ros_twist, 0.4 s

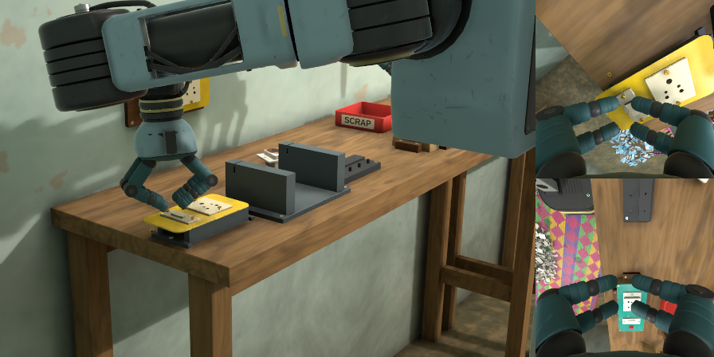R 397 -430 143, 0 0 -100, 100 0 0, 14, tips 19 -15 109, 19 15 109, -19 15 109, -19 -15 110. L 455 137 39, -11 3 -99, -55 -83 3, 12, tips 19 14 109, 19 -14 109, -19 -14 109, -19 14 109. Base. Camera -311 898 434, 59 -75 -31, -79 -62 0

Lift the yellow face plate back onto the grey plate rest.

right_twist: {linear: {x: 0.000, y: 0.000, z: 0.000}, angular: {x: 0.00, y: 0.00, z: 0.00}}
right_gripper: {position: 0.013}
right_thumb: {thumb_x: 0.000, thumb_y: 0.000, thumb_z: 0.000}
right_index: {index_x: 0.000, index_y: 0.000, index_z: 0.000}
right_middle: {middle_x: 0.000, middle_y: 0.000, middle_z: 0.000}
right_ring: {ring_x: 0.000, ring_y: 0.000, ring_z: 0.000}
left_twist: {linear: {x: 0.002, y: -0.039, z: 0.001}, angular: {x: 0.14, y: 0.01, z: 2.13}}
left_gripper: {position: 0.012}
left_thumb: {thumb_x: 0.000, thumb_y: 0.000, thumb_z: 0.000}
left_index: {index_x: 0.000, index_y: 0.000, index_z: 0.000}
left_middle: {middle_x: 0.000, middle_y: 0.000, middle_z: 0.000}
left_ring: {ring_x: 0.000, ring_y: 0.000, ring_z: 0.000}
cmd_vel: {linear: {x: 0.000, y: 0.000}, angular: {z: 0.000}}
